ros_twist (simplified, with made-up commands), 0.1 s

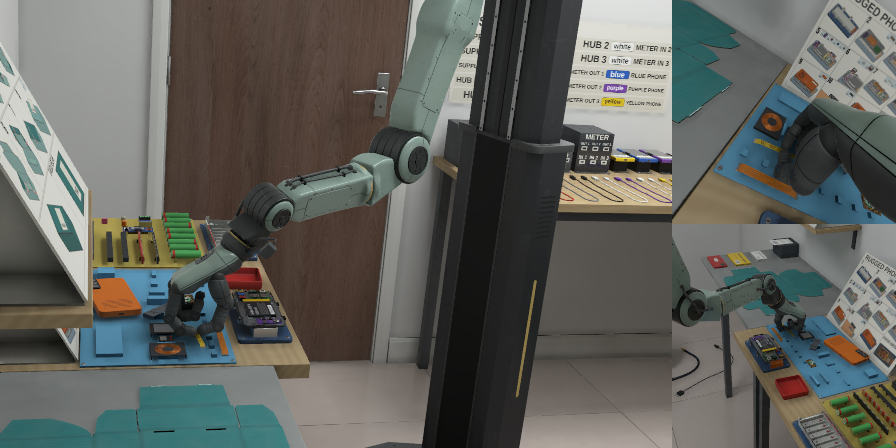R 664 104 11, 3 12 -99, 94 -35 -2, 0, tips 22 45 128, 25 64 130, 8 52 85, -13 49 76. Camera 1319 1510 705, -53 -80 -29, -85 53 9

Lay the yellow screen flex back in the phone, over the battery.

twist: {linear: {x: 0.000, y: 0.000, z: 0.000}, angular: {x: 0.00, y: 0.00, z: 0.00}}
gripper: {position: 0.000}
thumb: {thumb_x: 0.000, thumb_y: 0.000, thumb_z: 0.000}
index: {index_x: 0.000, index_y: 0.000, index_z: 0.000}
middle: {middle_x: 0.000, middle_y: 0.000, middle_z: 0.000}
ring: {ring_x: 0.000, ring_y: 0.000, ring_z: 0.000}
